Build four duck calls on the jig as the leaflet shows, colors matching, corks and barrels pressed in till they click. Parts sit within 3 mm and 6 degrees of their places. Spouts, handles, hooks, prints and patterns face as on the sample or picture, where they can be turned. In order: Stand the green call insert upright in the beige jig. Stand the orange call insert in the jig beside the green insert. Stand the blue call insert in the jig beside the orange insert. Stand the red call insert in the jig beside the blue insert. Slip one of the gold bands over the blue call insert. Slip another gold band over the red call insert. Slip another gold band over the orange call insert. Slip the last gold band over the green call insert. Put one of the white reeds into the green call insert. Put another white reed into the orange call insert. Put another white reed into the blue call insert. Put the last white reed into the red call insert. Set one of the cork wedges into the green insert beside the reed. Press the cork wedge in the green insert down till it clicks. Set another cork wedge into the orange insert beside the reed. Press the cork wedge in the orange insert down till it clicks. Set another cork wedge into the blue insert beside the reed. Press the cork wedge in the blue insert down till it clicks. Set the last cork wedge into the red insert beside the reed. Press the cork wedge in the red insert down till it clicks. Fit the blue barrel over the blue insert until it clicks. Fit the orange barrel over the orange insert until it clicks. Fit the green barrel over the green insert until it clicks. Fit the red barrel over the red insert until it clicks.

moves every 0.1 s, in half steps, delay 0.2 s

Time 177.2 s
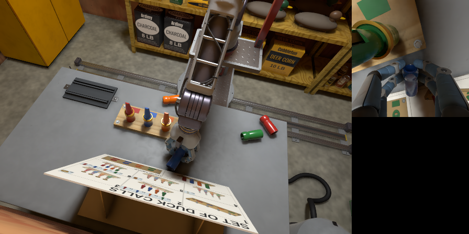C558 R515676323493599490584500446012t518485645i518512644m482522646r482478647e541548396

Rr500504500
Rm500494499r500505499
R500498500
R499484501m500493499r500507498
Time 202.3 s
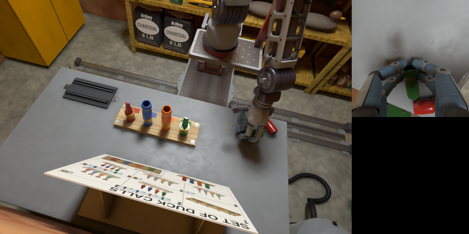C558 R574671342492598482494518598015t519484646i518514645m482523647r482477647e571535411

R426420501496508568500i500501500m500493498r500506498
R418422501494510575500m500493498r500507498
R412426501493510579500m500492498r500508498
R408430502493510582500
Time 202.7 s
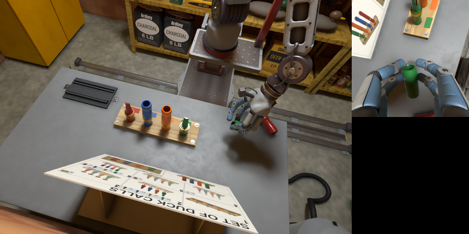C558 R560654343454587481491516598023t519481646i518519647m482522648r482477648e574531418

R406434503493508582500m500491497r500509497
R405438502492508585500
R406446503491508583500m500490497r500510497
R416462502492506575500m500490497
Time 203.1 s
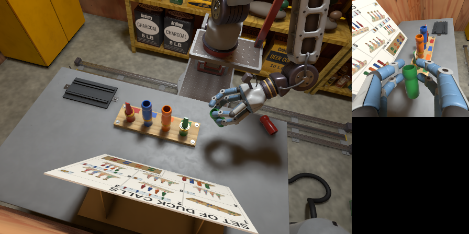C558 R539639343414547482488516598023t519481646i518519647m482522648r482477648e578534413

R429476502494506562500m500489496r500511496
R453498502496504544500r500512496
R473512503499502525500m500489496
R489512502499500511500m500488496r500513496
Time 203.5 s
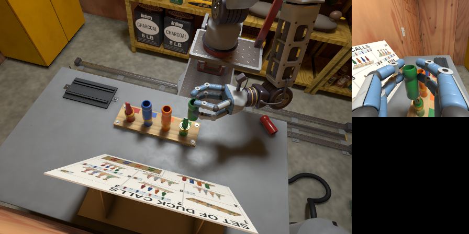C558 R522630343401500484484515598023t519481646i518519647m482522647r482477647e577544398

hold
Rm500487496r500514496
hold
Rm500486495r500515495
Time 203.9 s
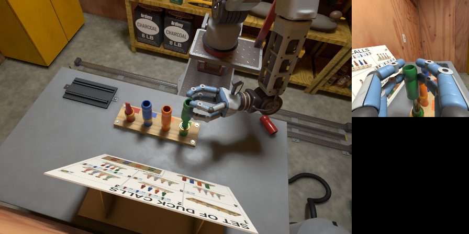C558 R520631343402493484483514598023t519481646i518519647m482522647r482478647e575549392

hold
Rm500485495r500516495
hold
Rm500485495r500517495
Rm500484495
Rr500518494
hold
R499508499506500497500m500483495
R497520500509500495500r500519493
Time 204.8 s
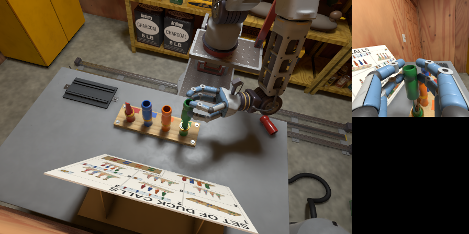C558 R520631343401493484483514598023t519481646i518519647m482522647r482478647e575549392

R497532500m500482494
R500540500r500520493
R500540500m500481494
R500534500r500520493
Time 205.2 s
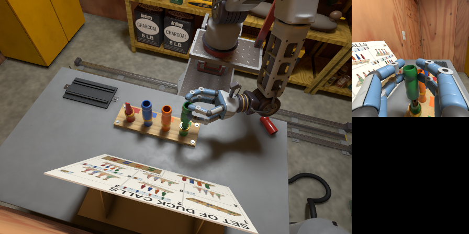C558 R520636343401496484484510598023t519481646i518519647m482522647r482478647e575551391

R500528500m500480493
R500522500r500521493
R500514500m500479493r500521492
hold
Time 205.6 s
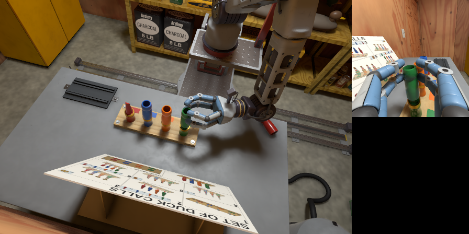C558 R520643344401495484484510598023t519481646i518519647m482522647r482478647e576556386

Rm500478493r500522492
Rm500478492
Rt500501500i500498500m500488496r500512496
R500504500t500505500i500495500m500495499r500504499
Rm500498499r500502499
R500506500t500505500i500495500r500502499
